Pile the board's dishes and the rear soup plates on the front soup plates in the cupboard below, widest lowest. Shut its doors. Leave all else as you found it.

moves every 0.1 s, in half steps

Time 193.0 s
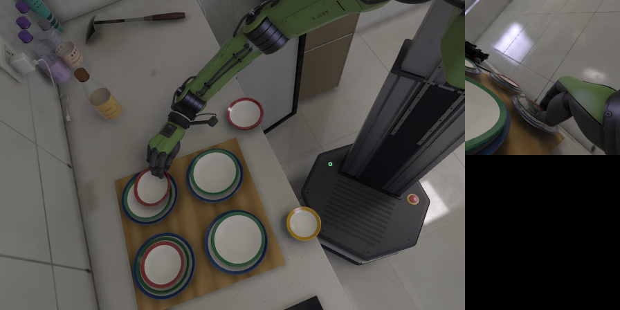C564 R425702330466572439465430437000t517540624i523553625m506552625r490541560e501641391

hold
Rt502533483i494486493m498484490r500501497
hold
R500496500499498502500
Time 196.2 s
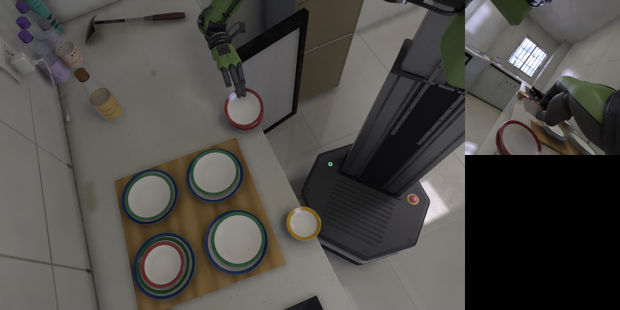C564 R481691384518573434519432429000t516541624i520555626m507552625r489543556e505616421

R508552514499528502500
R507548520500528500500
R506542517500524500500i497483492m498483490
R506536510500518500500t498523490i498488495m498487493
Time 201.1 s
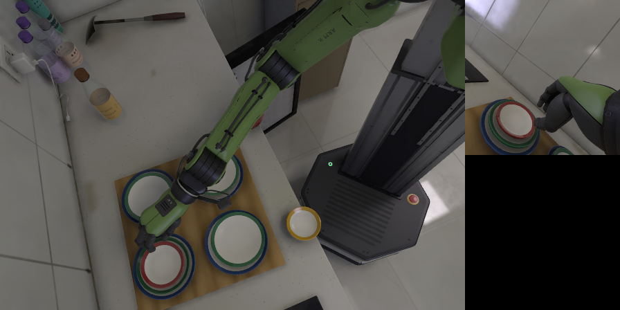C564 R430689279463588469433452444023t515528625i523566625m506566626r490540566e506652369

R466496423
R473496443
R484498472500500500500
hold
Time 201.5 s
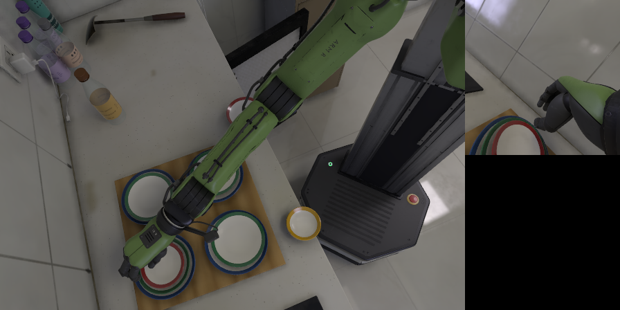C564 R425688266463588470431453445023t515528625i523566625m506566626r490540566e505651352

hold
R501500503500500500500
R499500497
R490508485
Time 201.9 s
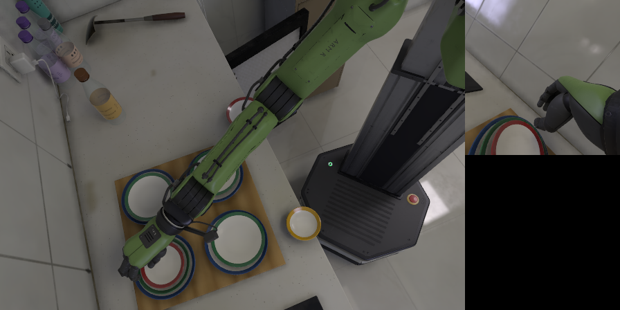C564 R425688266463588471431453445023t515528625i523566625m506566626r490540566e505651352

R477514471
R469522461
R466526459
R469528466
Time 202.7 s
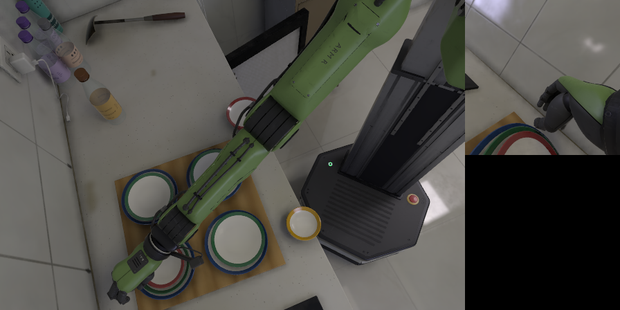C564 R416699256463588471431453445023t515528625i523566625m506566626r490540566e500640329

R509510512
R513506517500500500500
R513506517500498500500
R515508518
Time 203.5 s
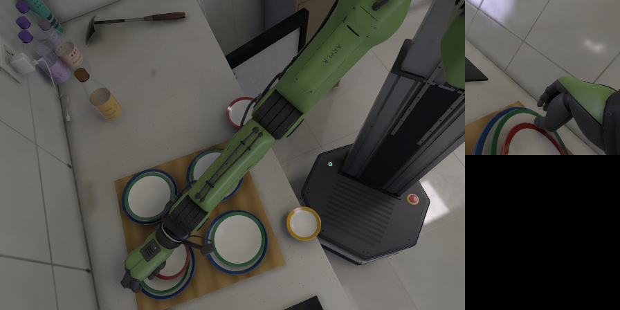C564 R421702262464588470432453444021t515529624i523566625m506566626r490540566e504648340

R506462506500500500500
R513450514499500502500
R528452532498498503500t500501500
R546462549495494504500
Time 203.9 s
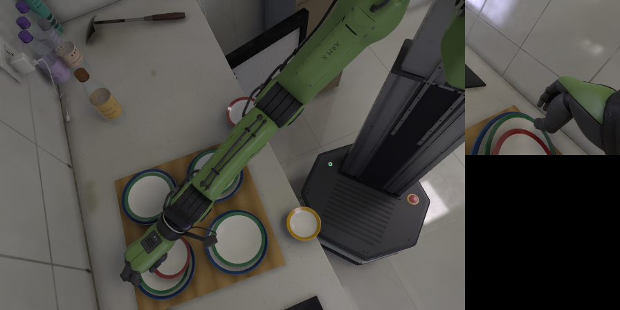C564 R424694265463588470432452444024t515527624i523566625m506566626r490540566e505651350

R556472560494490506500
R560486564494486506500
R557494561495484504500
R549498551496486502500
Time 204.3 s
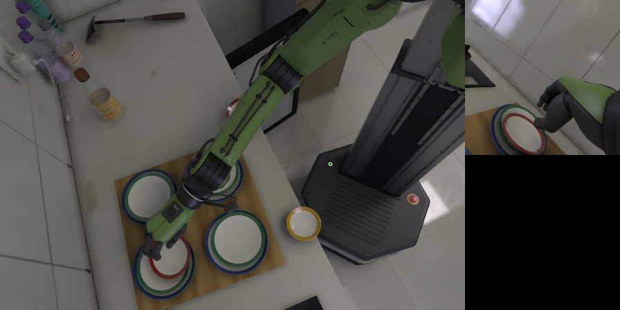C564 R435689277462585464439448441023t515528624i523566625m506566626r490540566e508653373

R538500538496486502500
R523502520
hold
hold
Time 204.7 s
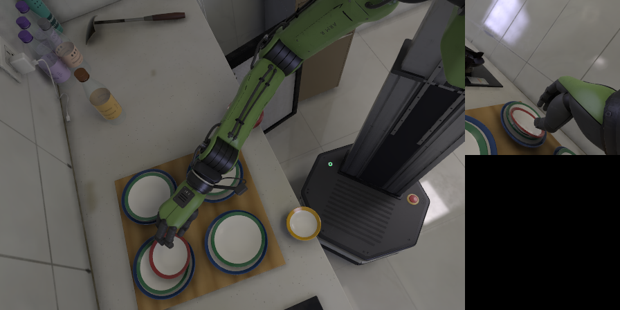C564 R442689284464584459444445437023t515528624i523566625m506566626r490540566e509651382

hold
hold
hold
R499500502
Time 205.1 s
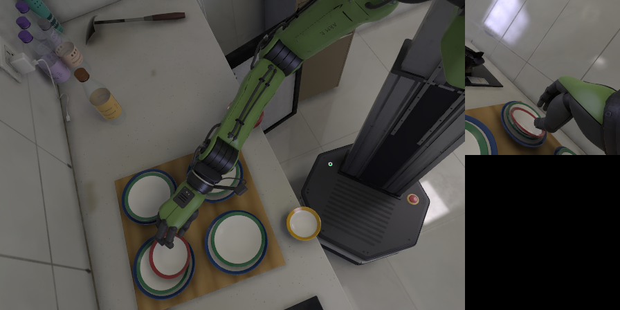C564 R442689284464584459444446437023t515528624i523566625m506566626r490540566e509651382

R499502502
hold
hold
hold
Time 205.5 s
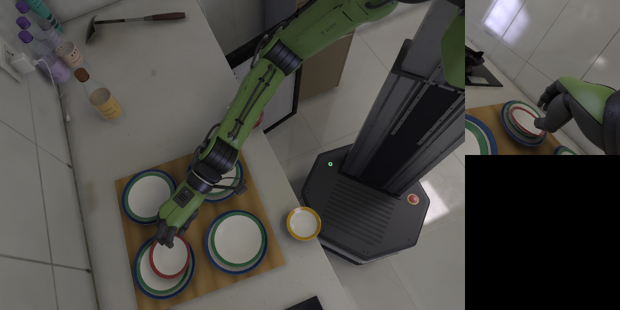C564 R441689284464584459444446437023t515528624i523566625m506566626r490540566e509651382

R502512508494490506500
R505526519487480511500
R505532524484478512500
R504532521484482512500
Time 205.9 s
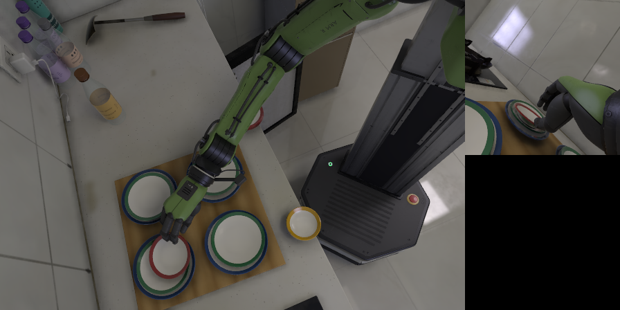C564 R442694288464577447457436436023t515528624i523566625m506566626r490540566e510651385

R499534509485488510500
R496536495490496506500
R493532484495502504500
R492524482499506502500
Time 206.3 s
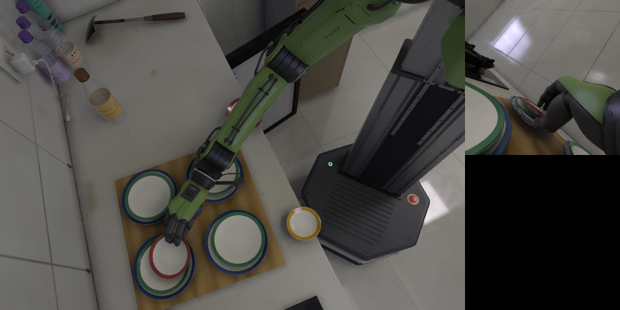C564 R441701286462572442461430440023t515528624i523566625m506566626r490540566e512654379

R495514488
hold
hold
Rt500502501i500496500m500495500
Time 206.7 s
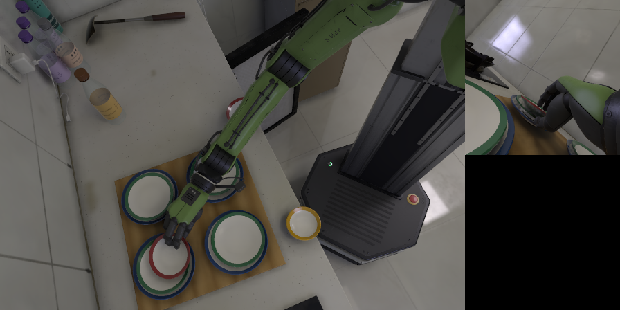C564 R441702285461572442460430440021t515530624i523566625m506566626r490540566e512655377

Rt500502501i500495500
Rt500503501i500495500m500494500
Rt500504500i500495500m500494500
Rt499505500i500495500m500494500
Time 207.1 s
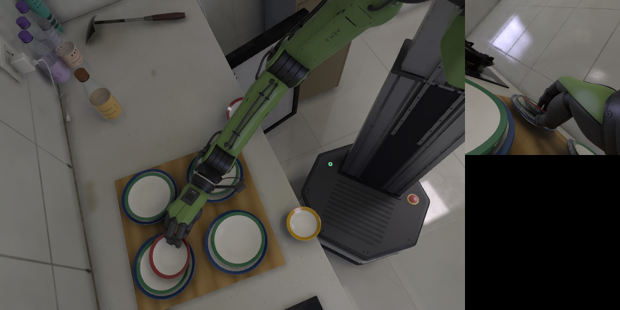C564 R441702285461572442460431440010t516534625i523559626m506558626r490540566e512655377

Rt499505500i500495500m500494500
Rt500505500i500494500m500494500
Rt500505500i500494500m500495500
Rt500503500m500498499
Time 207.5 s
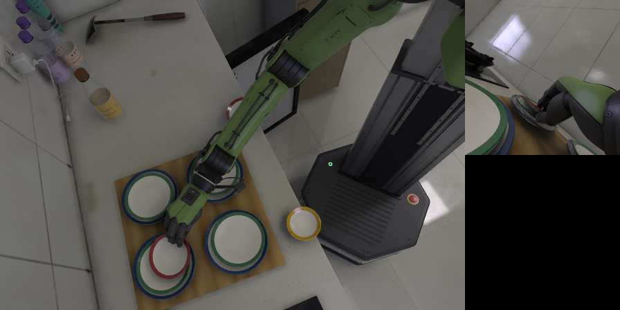C564 R441702285461572442460431440001t515538625i524554626m506554627r490540566e512655376

Rt501514495i499494497m500493496r500500499
Rt503526488i497489494m499488492r500500497
Rt505535481i496484492m498483490
Ri496484492r500500497
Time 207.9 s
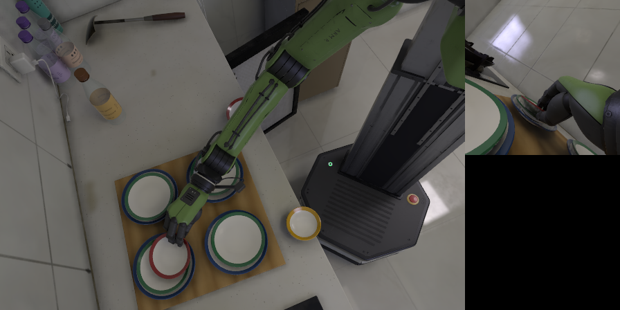C564 R441702285461572442460431440000t515540624i525553625m507553625r490540563e512655376

Ri496483492m498483490r500500497
hold
Rr500500497
hold
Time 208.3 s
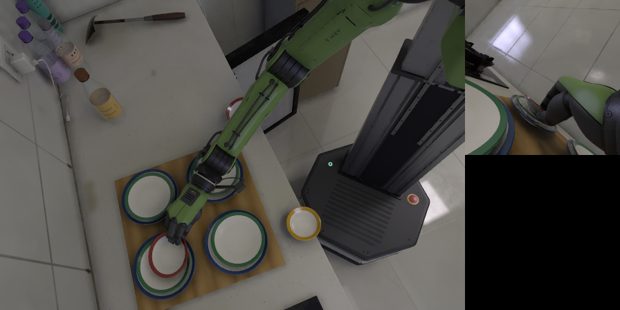C564 R441702285461572442460430440000t515541624i517553625m506552625r490541560e512655376

Rt504532483i502482492r500501497
hold
hold
R500498500t502533483i498483493r500501498
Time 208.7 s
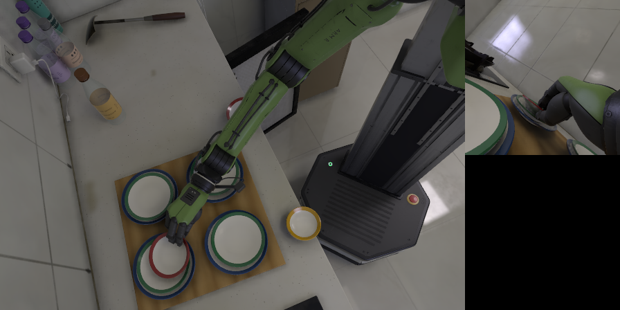C564 R440702285461572442460431440000t517540624i523553625m507552625r490542558e512655376

R500486500496496502500
R501468503489490507500
R504460509481484510500i495486493r500501499
R508464518476480514500
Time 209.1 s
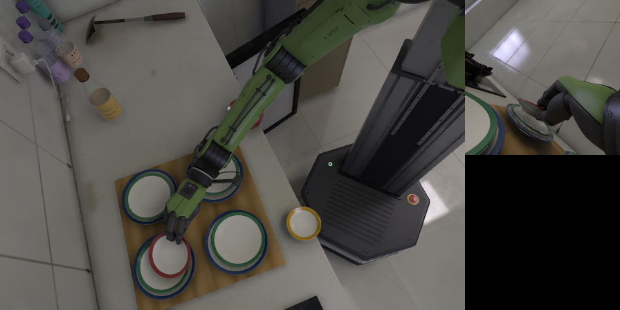C564 R441696286463564432469423445000t516540624i524553625m507553626r490543556e511653379

R511472534476478514500
R518478549481478510500
R524482567488476505500t502532483i497483492m498482489
R533484583497474501500
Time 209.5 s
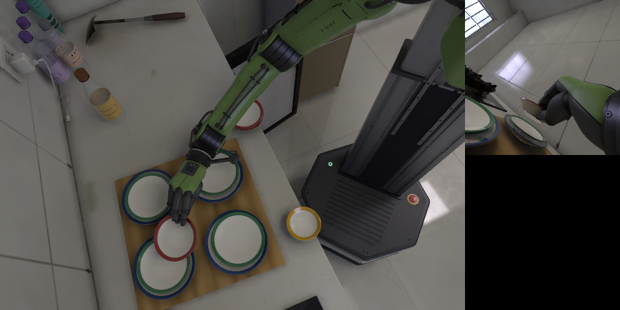C564 R445691298472553420483415450000t516541624i522554626m506553626r490543556e508650385

R536484594504470498500
R537484597506468497500
R537484597508468498500
R538486595509468501500
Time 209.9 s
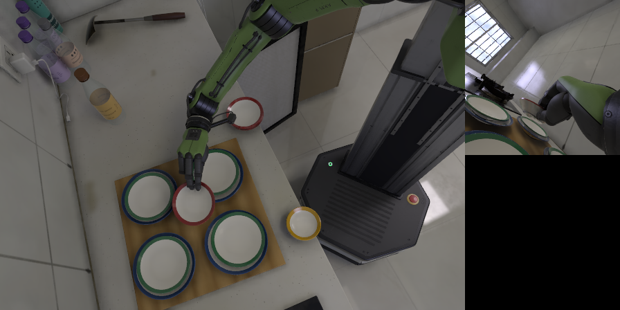C564 R454688319492558419494418442000t515541624i522554626m506553626r490543556e504639400

R538486595509468501500
R537484597507468500500
R537484597507470500500
R538484595509472501500
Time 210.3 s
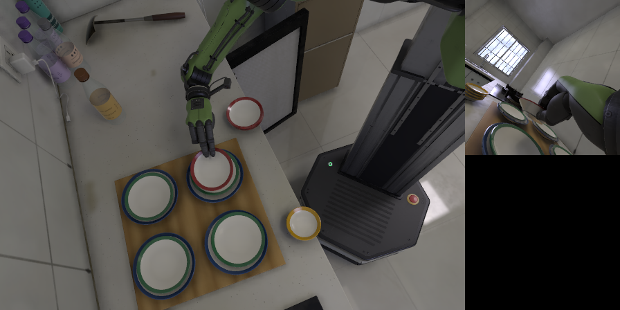C564 R462685340510563423508422438000t515541624i522554626m506553626r490543556e501627409

R539484596509472501500
R539484596508474502500
R539484596508474502500t501531483
R538484595510476503500
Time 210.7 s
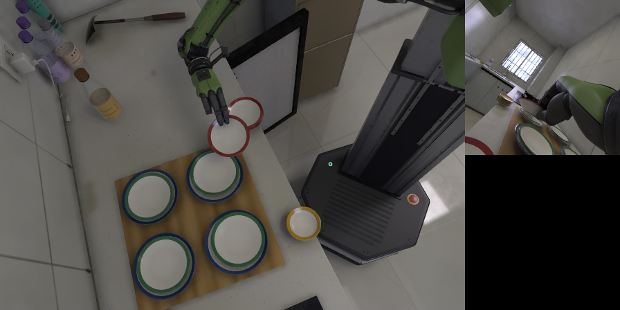C564 R471682361524568430522427436000t515541624i522554626m506553626r490543556e498617414

R539486594510478503500
R538486591507480504500
R535486580505484503500
R529488563505488503500
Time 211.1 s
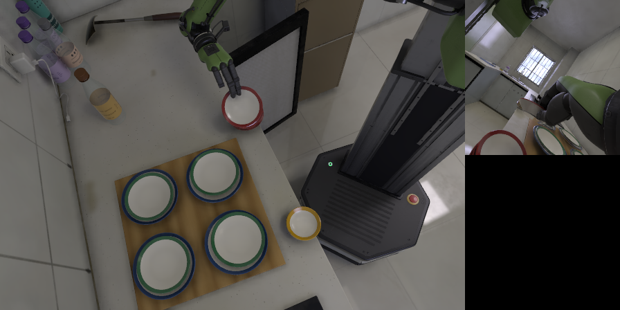C564 R478680380530572438532431435000t515541624i522554626m506553626r490543556e498610418

R518492540503492502500
hold
hold
hold
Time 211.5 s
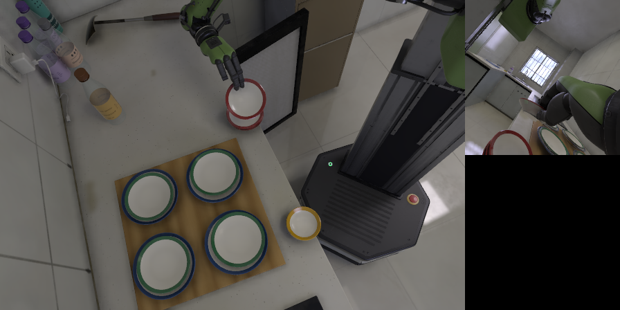C564 R480679383532573439534432435000t515541624i522554626m506553626r490543556e497607419

hold
hold
Rt501530484
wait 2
R504522500500514500500
R509546501500526500500
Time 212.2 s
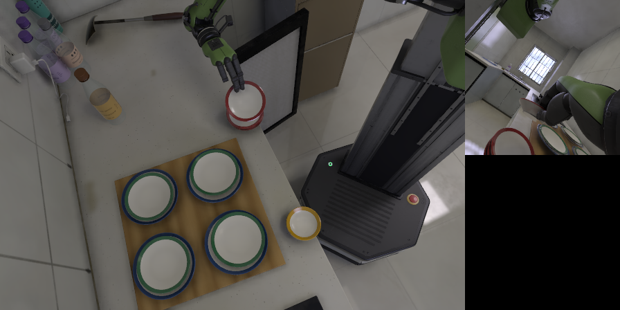C564 R480683383528573437529432433000t515541624i522554626m506553626r490543556e499609419

R511556504500532500500
R509556508500530500500
R506554513500530500500
R505548519500528500500
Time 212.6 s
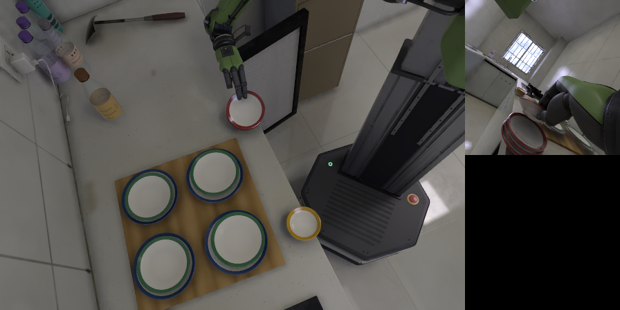C564 R481693385515573433515431429000t515541624i522554626m506553626r490543556e508620422

R506542517500524500500t500530485
R507536511500518500500t499523489i498487494m499486492
R504522505502510501500t500508497i500496498m500495497
R500508500502504501500t501500500i500501500m500501500
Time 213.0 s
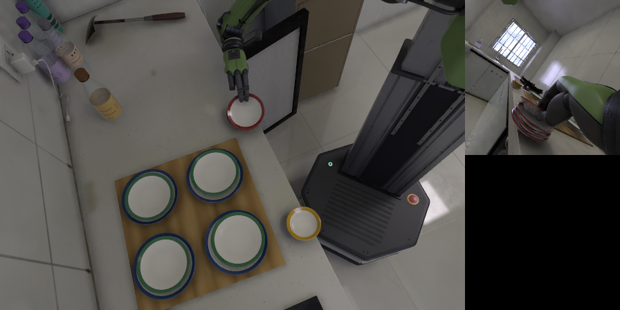C564 R482700387505573432506431427000t515540624i522553625m507553625r490543556e514627421

Rt500499500i500503501m500503501
R500500500t500498499i500504500m500504500
Rt500497499i500505500m499504500
Rt500495500i500506500m499506500r500498504
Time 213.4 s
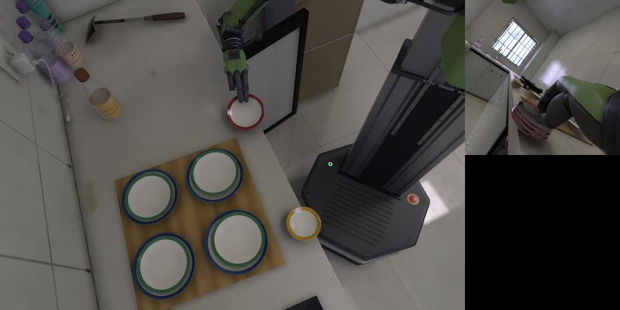C564 R482701387505573432505432427007t515536624i522558625m506558626r490543556e514627421

Rt500494500i501504500m500505500r500499505
Rt500495500m500503499r500499505
Rt500497500r500499506
Rr500499505
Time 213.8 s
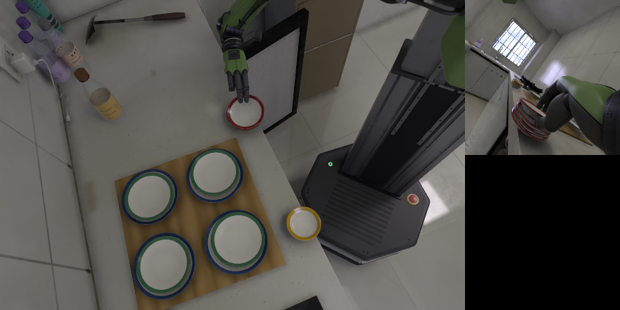C564 R482701387505573432505432427017t515529624i523561625m506561625r490541563e514627421

Rr500499504
Rt500501500
Rt500502500
Rr500500501
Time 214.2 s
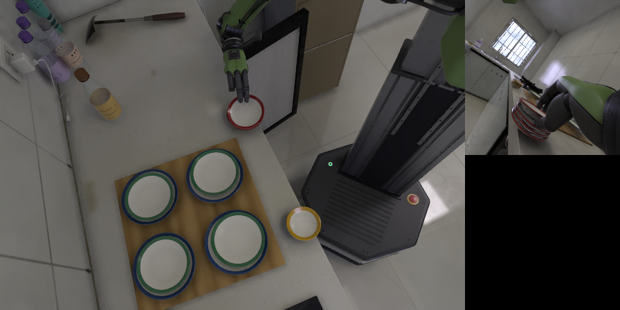C564 R482701387505573432505432427017t515529624i523561625m506561625r490540565e514627421

Rt500498500i500505500m501504500
R500496507
R500492516500498500500t501497500
R498484524504494500500t501497500
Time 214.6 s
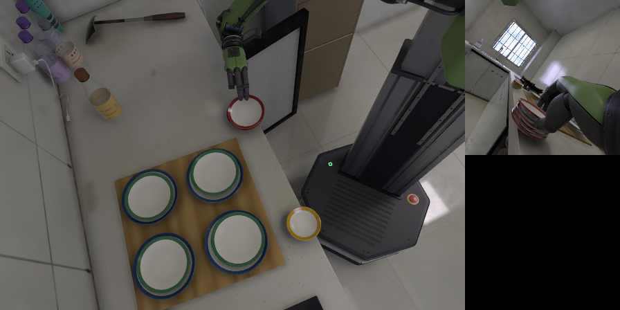C564 R482700389505573432506432427023t515527624i523565625m507565625r490540566e514626421

R490474526509488501500
R478452510512474503500t500501500
R470438485514462504500
R466456446512466503500
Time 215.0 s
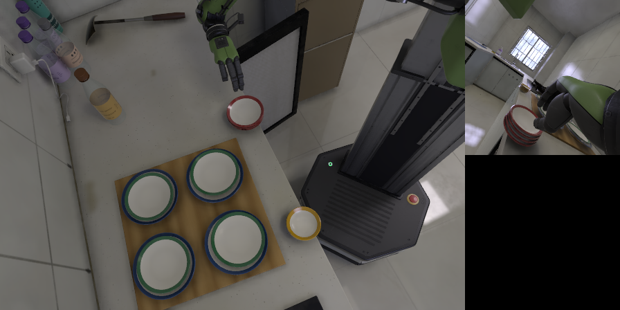C564 R477690390517580442523440424024t515527624i523566625m507565625r490540566e505615422

R469480413509478501500
R474496400506490501500
R475500398505496503500
R475502398505502503500
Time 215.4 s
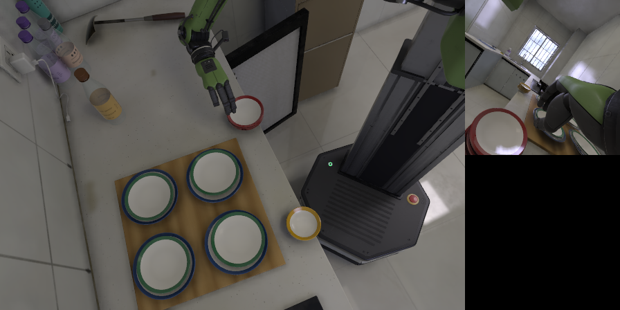C564 R472689369520583448529444423023t515527624i523566625m507565625r490540566e496608417

R475502398506508501500
R475504398506512501500
R475502398505516503500
R475502398505522503500
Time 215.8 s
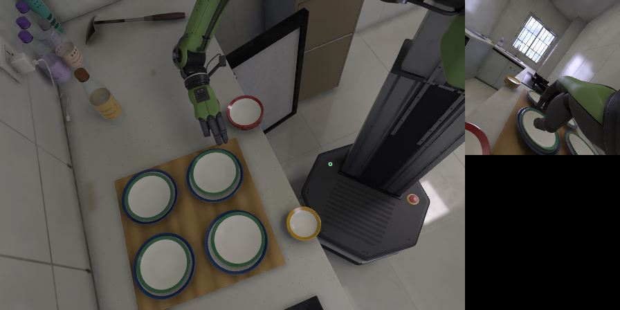C564 R466689347514585450522448418023t515527624i523566625m507565625r490540566e492607413

R477504399506528501500
R478504402506532501500
R478504409505536503500
R483502426503534502500
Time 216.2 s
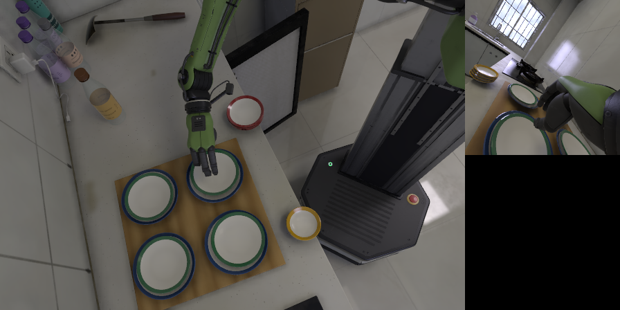C564 R461690326501588452503452412023t515527624i523566625m507565625r490540566e492610411

R489502443503530499500
R493502468502518501500
hold
R500502500500502500500
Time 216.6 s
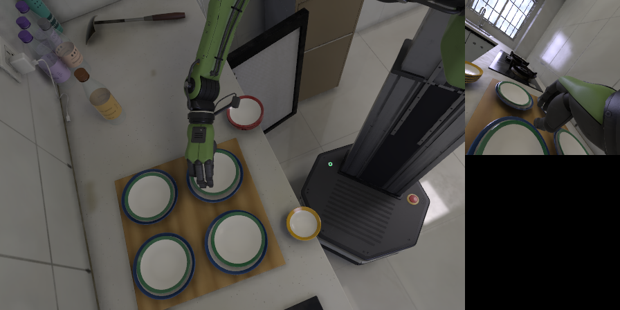C564 R460690321496588453493453412023t515527624i523566625m507565625r490540566e493614410

hold
R500500500
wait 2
R497508482500516500500
R492516466500532500500
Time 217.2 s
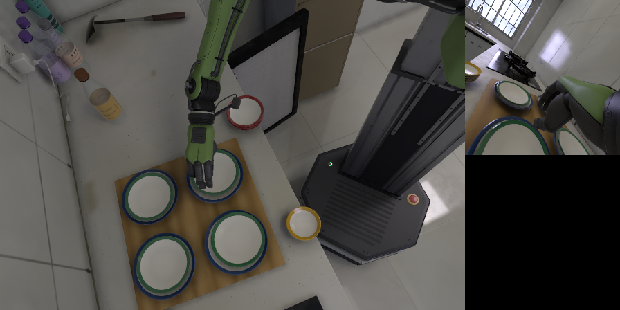C564 R460691319494588454489453412023t515527624i523566625m507565625r490540566e494616411

R489520455500542500500
R486522453499546502500
R485528457499542502500
R487532463500534500500
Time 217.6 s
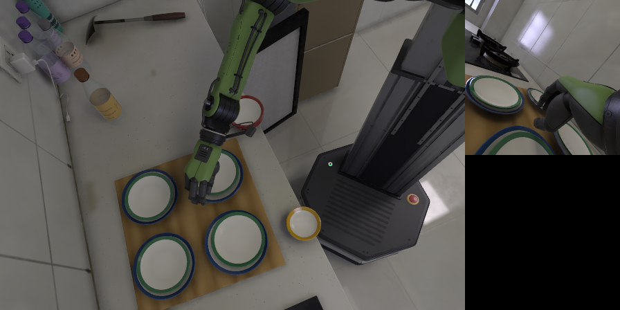C564 R457695311481588457465453419023t515527624i523566625m507565625r490540566e504631408

R492532477500520500500
R498528492502508501500
R500520507
R503510518500496500500
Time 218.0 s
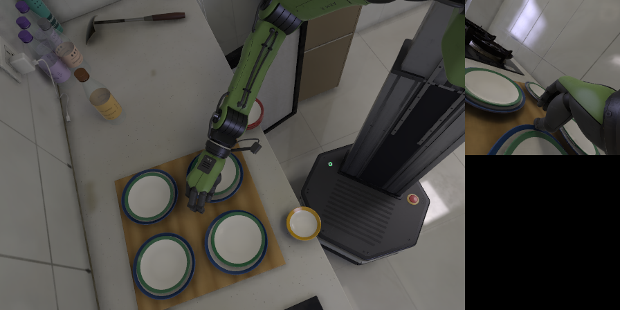C564 R455702308476588460454453424023t515527624i523566625m507565625r490540566e510640404

R505506524500492500500
R505508524500490500500
R506510526500490500500t499499500
R507506525501490498500
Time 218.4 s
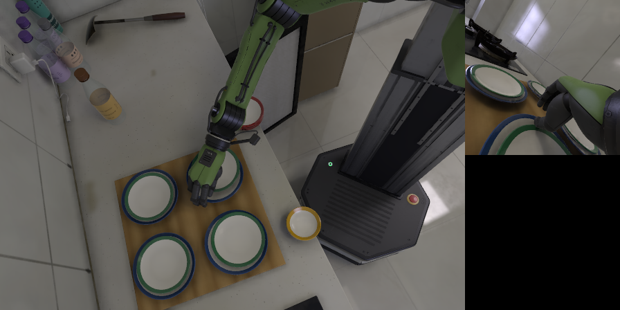C564 R456703313478588458460453422021t516530624i523566625m507565625r490540566e509637407

R503484515501486498500
R501462510500480500500
R505456519497468501500
R512462539496458500500
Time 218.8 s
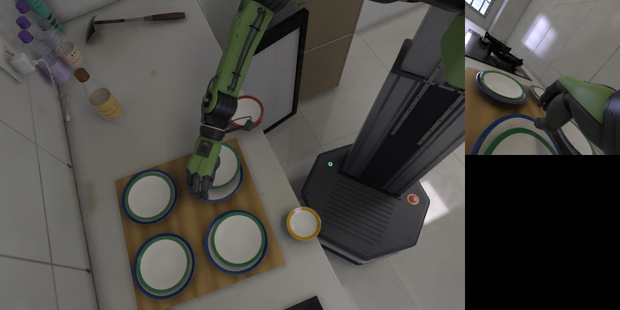C564 R457697317485588455472452417023t515528624i523566625m507565625r490540566e502627410

R515474555496454500500
R514478561496456500500
R515484571496458500500
R519488580496462500500
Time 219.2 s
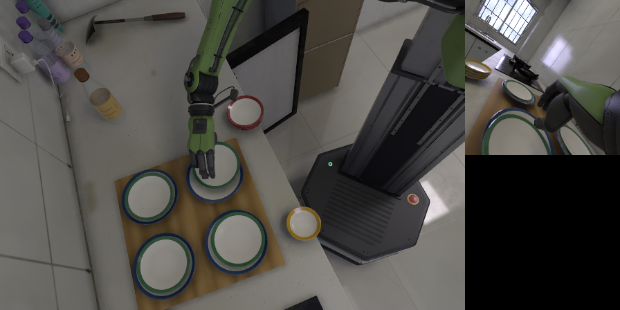C564 R460693327498587450497450413023t515528624i523566625m507565625r490540566e495614412

R520492585494468499500
R520494585494474499500
R517496574494480499500
R514498556497486498500
